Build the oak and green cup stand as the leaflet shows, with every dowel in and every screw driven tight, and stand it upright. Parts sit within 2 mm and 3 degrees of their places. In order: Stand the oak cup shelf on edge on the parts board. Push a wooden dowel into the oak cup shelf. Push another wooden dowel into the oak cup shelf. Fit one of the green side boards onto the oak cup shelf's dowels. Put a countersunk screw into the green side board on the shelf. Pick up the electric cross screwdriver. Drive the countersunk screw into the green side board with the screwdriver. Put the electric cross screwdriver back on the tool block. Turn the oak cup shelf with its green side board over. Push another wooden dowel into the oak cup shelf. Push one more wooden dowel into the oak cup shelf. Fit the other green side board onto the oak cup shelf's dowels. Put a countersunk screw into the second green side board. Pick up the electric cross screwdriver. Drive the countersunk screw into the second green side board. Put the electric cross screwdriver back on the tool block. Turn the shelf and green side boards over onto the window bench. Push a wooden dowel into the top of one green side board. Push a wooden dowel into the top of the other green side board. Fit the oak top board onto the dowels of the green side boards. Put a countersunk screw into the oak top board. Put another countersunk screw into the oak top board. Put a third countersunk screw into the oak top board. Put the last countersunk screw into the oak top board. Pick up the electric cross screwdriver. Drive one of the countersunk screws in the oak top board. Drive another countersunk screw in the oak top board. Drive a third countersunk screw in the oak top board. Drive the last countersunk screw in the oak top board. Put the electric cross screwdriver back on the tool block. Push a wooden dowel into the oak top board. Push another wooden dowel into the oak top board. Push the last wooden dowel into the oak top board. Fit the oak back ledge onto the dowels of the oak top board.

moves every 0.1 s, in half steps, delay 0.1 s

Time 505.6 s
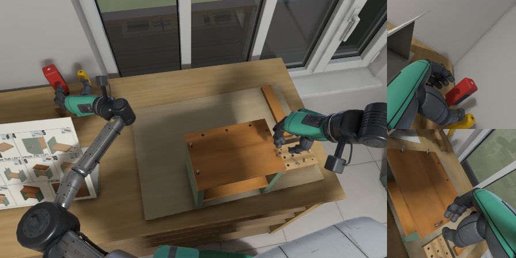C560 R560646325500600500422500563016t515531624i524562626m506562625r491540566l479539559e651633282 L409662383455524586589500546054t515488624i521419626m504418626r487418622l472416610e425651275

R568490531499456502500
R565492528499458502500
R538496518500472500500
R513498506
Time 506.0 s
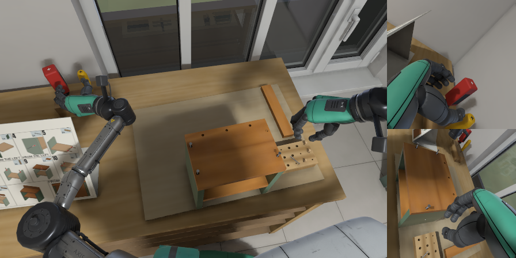C560 R573643331499600500408499538016t515531624i524562626m506562625r491540566l479539559e654635278 L409662383455524586589500546054t515488624i521419626m504418626r487418622l472416610e425651275

hold
hold
R500500500
Rt500495501i500506501m500497498
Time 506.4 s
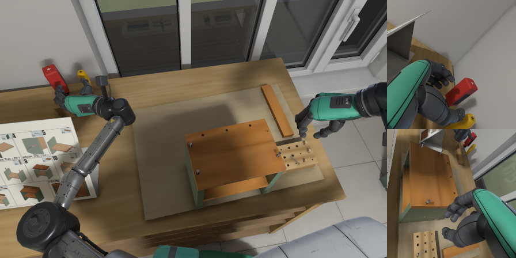C560 R574643331500600500406500534016t515531624i524562626m506562625r491540566l479539559e654635279 L409662383455524586589500546054t515488624i521419626m504418626r487418622l472416610e425651275

Rt500482503i498520503m499486486
Rt500468501i497533501m499480467
Rt500464498i494535497m499488459
Rt500473496i494523495m501496466
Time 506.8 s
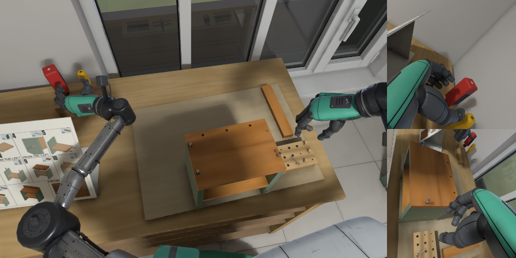C560 R574643332500600500406500534035t515515627i523582629m505548609r491540566l479539559e654635279 L409662383455524586589500546054t515488624i521419626m504418626r487418622l472416610e425651275

Ri494511496
Rm501500493
hold
R503504499500498500500t500502501i499497501
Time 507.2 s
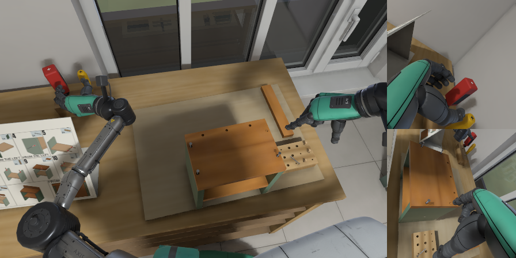C560 R574643332500600500406500534069t515489623i516602625m506544576r491540566l479539559e654635279 L409662383455524586589500546054t515488624i521419626m504418626r487418622l472416610e425651275

R516526505500486500500t500508501i500492500
R528550511500472500500t500511501i500489500
R535564516500466500500t500513501i500491497
R533564515500466500500i500490489
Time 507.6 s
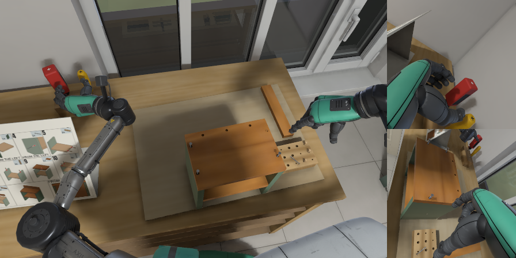C560 R576646332500600500404500527062t515492624i515595626m506544575r491540566l479539559e655638278 L409662383455524586589500546054t515488624i521419626m504418626r487418622l472416610e425651275

R528562511500466500500i501488483
R522560510500466500500t500501497i501490485
R516560508500468500500t500505493i501490492e490518508
R511558509500468500500t500510486i501490498e489514510
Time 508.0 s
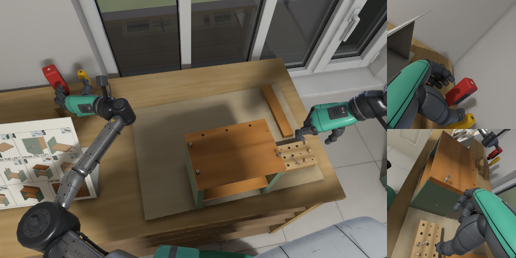C560 R583661336500600500400500500042t515504625i516578609m506544575r491540566l479539559e654644277 L409662383455524586589500546054t515488624i521419626m504418626r487418622l472416610e425651275

R507556507500470500500t501511484i502488500
R506558506501470498500t501510488i501490501
R506556506501470498500t501509494i500495500
R507556507498468499500t501509498i500497500
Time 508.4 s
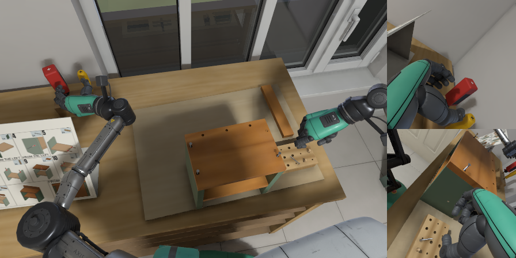C560 R585674337499600500403500477023t516516608i518565608m506544575r491540566l479539559e652648279 L409662383455524586589500546054t515488624i521419626m504418626r487418622l472416610e425650275

R507556507500468500500t501511499
R504556508500470500500
R506556506500470500500t500499499i500498499m500500499
R506556506500470500500t500499499i501496498m500500497r499501498l500501498
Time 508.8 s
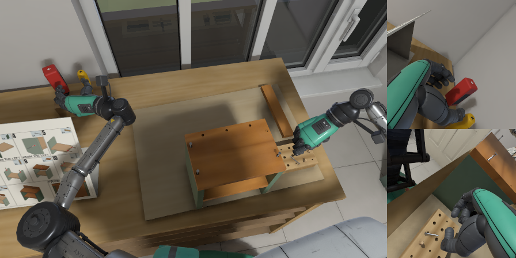C560 R586686339500600500410500456010t517528606i518563608m506544575r491540566l479539559e647652283 L409662383455524586589500546054t515488624i521419626m504418626r487418622l472416610e425650275

R506556506501470498500t500502500i500499500m499500500r499500500l500500501
R506552506501472498500t501503501i500501501m500500501r500500501
R504532505500482500500t500504501
R502512501500492500500t500501499i500499499l501500500
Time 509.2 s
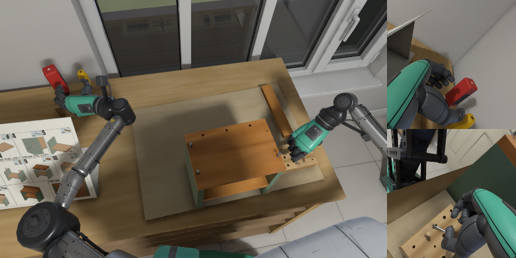C560 R587697341500600500422500438008t517530606i518561608m506544574r490540565l478539559e642656286 L409662383455524586589500546054t515488624i521419626m504418626r487418622l472416610e425650275

Rt500502500i500501500
hold
R500500500i500501500
R500516500e502498501
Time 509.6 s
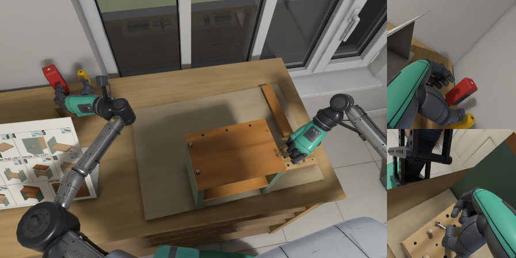C560 R588699341500600500424500435006t517531606i518562608m506544574r490540566l479539560e641656286 L409662383455524586589500546054t515488624i521419626m504418626r487418622l472416610e425650275

R500532500
R502538501
R502536501
R500528500
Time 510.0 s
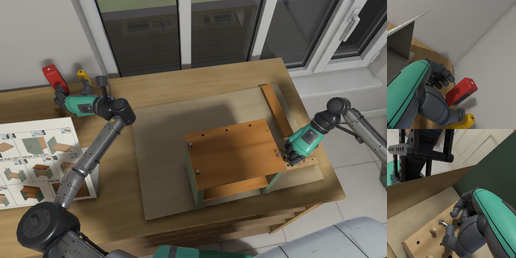C560 R588704341500600500424500435006t518532607i518562607m506544574r490540566l479539560e641657286 L409662383455524586589500546054t515488624i521419626m504418626r487418622l472416610e425651275

R498516499
R498508499
R500508500
hold
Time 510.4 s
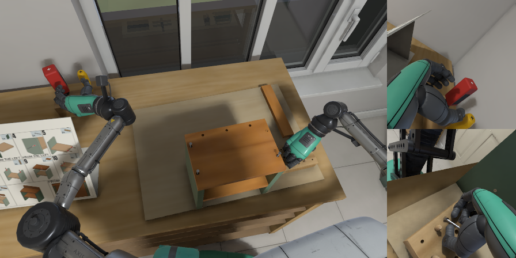C560 R588709341500600500424500435006t518532607i518562607m506544574r490540566l479539560e640659286 L409662383455524586589500546054t515488624i521419626m504418626r487418622l472416610e425651275

hold
Rt500502500i500498501
Rt500504500i500496501
hold
Rt500503500i500495500
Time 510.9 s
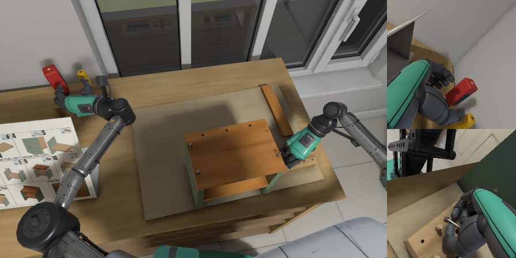C560 R588709341500600500424500435003t518534606i518561608m506544574r490540566l479539560e640659286 L409662383455524586589500546054t515488624i521419626m504418626r487418622l472416610e425651275

Rt500502500i501495500
Ri501495500
Rt500502500i501495500
Rt500502500i500496500
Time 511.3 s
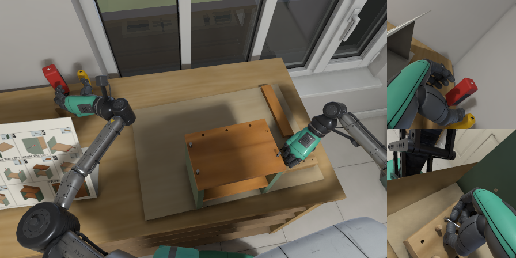C560 R587709341500600500424500435000t518537606i519555607m506544574r490540566l479539560e640659286 L409662383455524586589500546054t515488624i521419626m504418626r487418622l472416610e425651275

Rt500502500
Rt500500499i500499500
Rt500503498i500498499m500500498r500500498l500500498
Ri501497498m500500497r500500497l500500497
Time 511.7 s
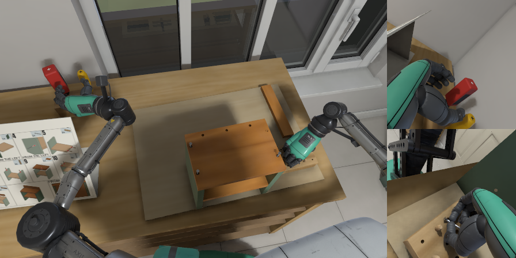C560 R588709341500600500424500435000t517538607i519553608m506544574r490540566l479539560e640659286 L409662383455524586589500546054t515488624i521419626m504418626r487418622l472416610e425651275

Rt501504498m500500497
R500494500m500500497r500500497l501500497
R501486498m500500497r500500497
R500480500m500500497l500500498
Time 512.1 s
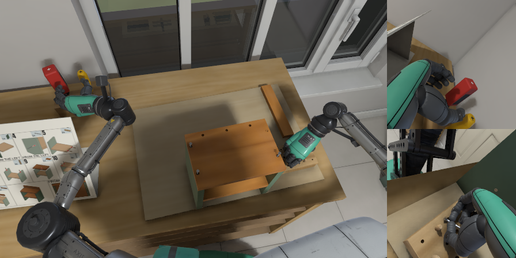C560 R588709341500600500424500435000t518538606i520553607m506544571r490540563l479539556e640659286 L409662383455524586589500546054t515488624i521419626m504418626r487418622l472416610e425651275

R500480500m500500497r500500497l500500498
R500480500
R500478500m500500497r499501498l500501498
R500470500
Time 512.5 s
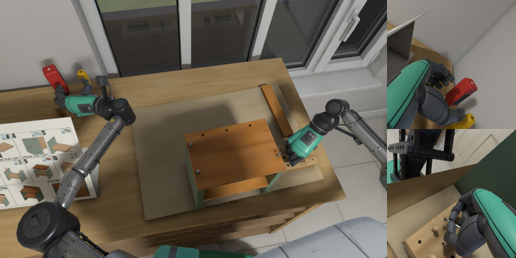C560 R588705341500600500424500435000t518538606i520553607m507544567r491540559l479539554e641658286 L409662383455524586589500546054t515488624i521419626m504418626r487418622l472416610e425651275

R500464500
R500474500m500501499r500501499l500501499
hold
hold
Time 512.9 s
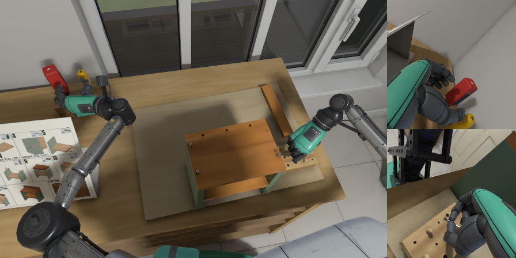C560 R588699341500600500424500435000t518538606i520553607m507544565r490541558l479540552e641656287 L409662383455524586589500546054t515488624i521419626m504418626r487418622l472416610e425651275

hold
R496488502488512504500
R492476504477524509500
R490470508472528513500
